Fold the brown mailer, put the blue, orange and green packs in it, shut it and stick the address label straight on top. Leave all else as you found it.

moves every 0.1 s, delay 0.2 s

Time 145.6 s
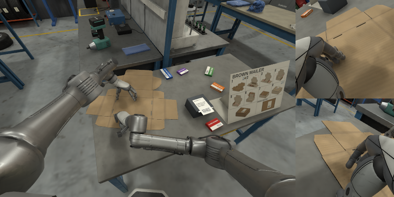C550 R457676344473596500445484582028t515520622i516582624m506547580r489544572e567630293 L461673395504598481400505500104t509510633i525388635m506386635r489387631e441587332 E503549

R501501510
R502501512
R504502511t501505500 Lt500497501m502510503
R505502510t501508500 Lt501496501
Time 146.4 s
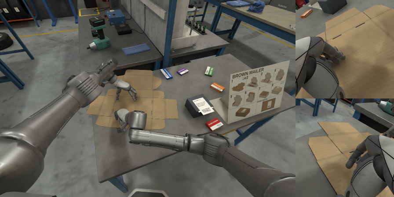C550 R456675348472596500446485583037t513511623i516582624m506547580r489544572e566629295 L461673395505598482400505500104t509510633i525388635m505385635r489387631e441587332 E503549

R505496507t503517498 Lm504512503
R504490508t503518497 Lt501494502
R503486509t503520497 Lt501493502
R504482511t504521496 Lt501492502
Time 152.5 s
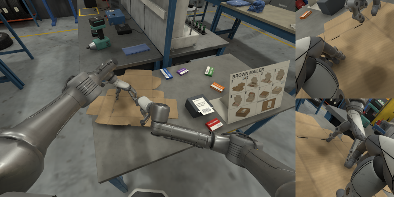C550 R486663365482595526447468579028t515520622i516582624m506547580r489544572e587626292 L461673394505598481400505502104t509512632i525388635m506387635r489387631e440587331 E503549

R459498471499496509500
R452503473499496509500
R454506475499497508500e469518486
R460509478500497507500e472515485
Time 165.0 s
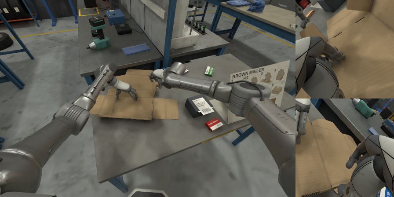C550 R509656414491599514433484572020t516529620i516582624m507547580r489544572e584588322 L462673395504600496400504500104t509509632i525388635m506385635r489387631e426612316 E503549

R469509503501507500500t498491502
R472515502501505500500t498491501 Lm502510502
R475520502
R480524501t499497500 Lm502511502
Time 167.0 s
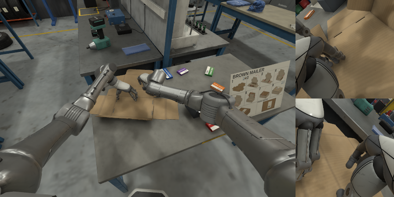C550 R491663415493598517441482579028t515520622i516582624m507547580r489544572e564597320 L462674395504600496400504500104t509510632i525388635m507386635r489387631e427612315 E503549

R554491496499489500500
R551496496499490500500 Lm502516503
R542503497499492500500
R530517497499495500500
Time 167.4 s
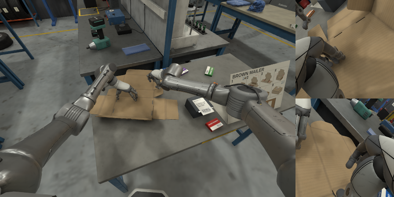C550 R510657413491598516432482571028t515520622i516582624m507547580r489544572e584589321 L462674395504600496400504500104t509510632i525388635m506386635r489387631e426612315 E503549

R517526498
R505529498e488508502 Lm502517502
R496522500e484507503
R488510501 Lm501517502
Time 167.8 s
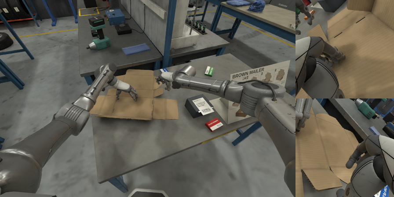C550 R523662412489598515427482566028t515520622i516582624m507547580r489544572e591586320 L462674395505600496400505500104t509510632i525388635m507386635r489387631e426612315 E503549

R481499500
R479486501500502500500
R478479501500503500500
R476478503500506500500
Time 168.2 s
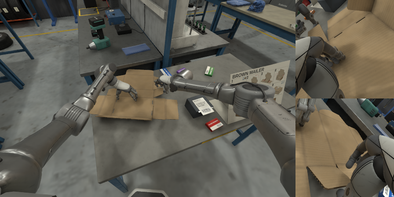C550 R520667412489598514427482566029t515520622i516582624m507547580r489544572e586588321 L462674395505600496400505500104t509511632i525388635m507387635r489387631e426612315 E503549

R472482503500508500500 Lm501517502
R469489503500509500500
R467496503500509500500 Lm502518502
R467503503500508500500
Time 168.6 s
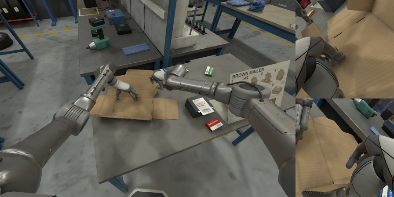C550 R510659413490598515432483571029t515520622i516582624m507547580r489544572e583589321 L462674395505600496400505500104t509511632i525388635m506387635r489387631e426612315 E503549

R468509503500507500500
R471515502501505499500
R474521502
R479526501
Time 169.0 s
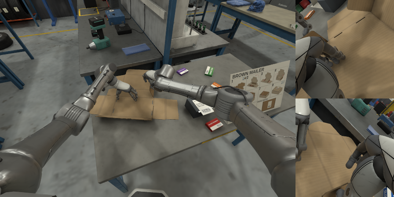C550 R498659415492599515440483578029t515519622i516582624m507547580r489544572e571594321 L462674395505600496400505500104t509511632i525388635m507387635r489387631e426612315 E503549

R484527501 Lm501518502
R491519500
hold
hold
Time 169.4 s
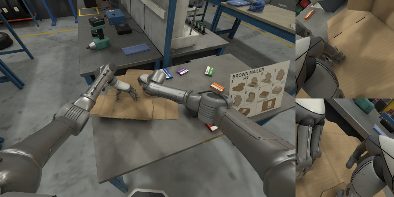C550 R489669415493599516442483580029t515520622i516582624m507547580r489544572e558599320 L462674395505600496400505500104t509511632i525388635m507387635r489387631e426612315 E503549

hold
R507480499
R514460498e536482509
R520449498
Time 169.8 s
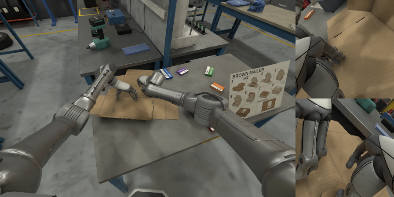C550 R488671415493598516442483579029t515520622i516582624m507547580r489544572e555600319 L462674395504600496400505500104t509511632i525388635m507388635r489387631e426612315 E503549

R522455494499499501500
R528467488499497501500 Lm500517503
R536481481499495500500
R543493475499494500500
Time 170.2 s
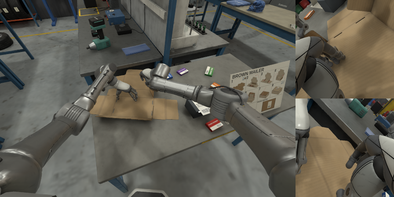C550 R495654414493598517442482579029t515520622i516582624m507547580r489544572e572593322 L462674395505600496400505500104t509511632i525388635m507388635r489387631e426612315 E503549

R546499472499493500500e555490484
R547503470499493500500e553488482
R547502470499493500500
R546504470498493500500
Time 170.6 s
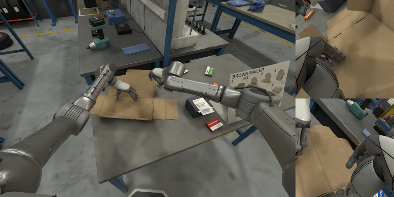C550 R511649405491598517436482575029t515520622i516582624m507547580r489544572e593590317 L462674395505600496400505500104t509510632i525388635m507388636r489387631e426612315 E503549

R544506471498493500500
R540513472499494500500 Lm501516502
R535521473499495500500
R528533474
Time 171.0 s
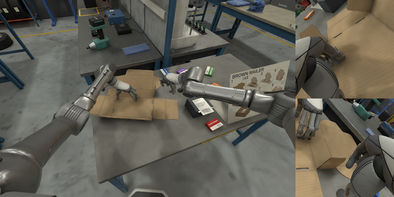C550 R532650392490598515429482568029t515520622i516582624m507547580r489544572e616585305 L462674395505600496400505500104t509511632i525388635m506388636r489387631e426612315 E503549

R521540478
R512543484 Lm501515502
R506540491
R501532497
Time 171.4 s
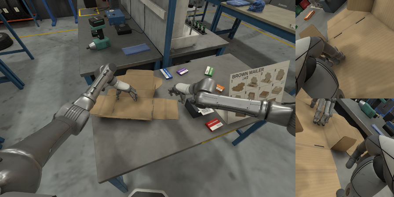C550 R542662383489598515427482566029t515520622i516582624m507547580r489544572e622589299 L462674395505600496400505500104t509511632i525388635m506388636r489387631e426612316 E503549

R499521499
R495510500
R491504500 Lm500514502
R489500502
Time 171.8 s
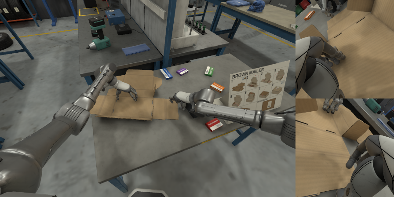C550 R544675381489598514426482565029t515520622i516582624m507547580r489544572e620596296 L462674395505600496400505500104t509511632i525388635m507388636r489387631e426612315 E503549

R489500501
R490500500
Rt501505500
Rt501507500 Lm500512502
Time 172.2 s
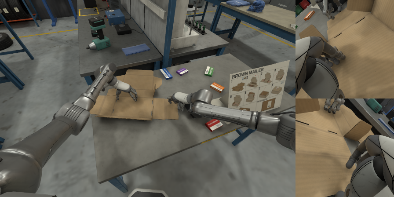C550 R541676382490598514426483566033t514516622i516582624m507547580r489544572e618598297 L462674395505600496400505500104t509511632i525388635m506388635r489387631e426612316 E503549

Rt501508500
Rt502510500
R495497500 Lm501511502
R495493500t502511499
R495490500t502512498
